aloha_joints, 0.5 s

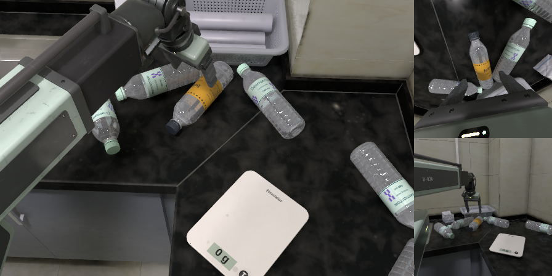R joints -59 108 -1 -71 2, 415 612 143, 18 28 -94, -84 54 0, 86. Torso joints 685. Camera 463 -6 820, -2 55 -84, 100 4 1
[-1.038, 0.108, -0.015, -1.236, 0.034, 0.78, 0.685]

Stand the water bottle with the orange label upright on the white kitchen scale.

[-1.038, 0.104, -0.016, -1.220, 0.034, 0.78, 0.643]
